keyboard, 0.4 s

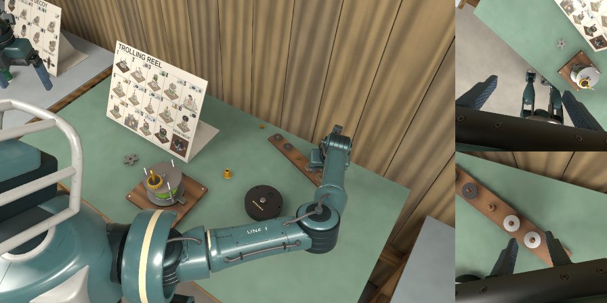R 276 927 696, 4 94 34, 99 0 -10, 46. L -536 575 724, 0 100 -1, 99 0 -11, 110. Base. Camera 990, -2 77 64, 100 3 0

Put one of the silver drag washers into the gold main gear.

R> a1 f23 s1
